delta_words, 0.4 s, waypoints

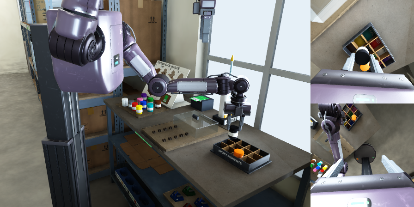R 173 67 859, 0 100 0, -11 0 -99, 110. L 372 477 981, -1 100 1, 99 1 -16, 41. Base. Camera 608, 1 35 94, 100 -1 0

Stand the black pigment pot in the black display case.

R right 0 tipaway 0 L right 19 down 11 near 20 cw 1 close 10 B500500500
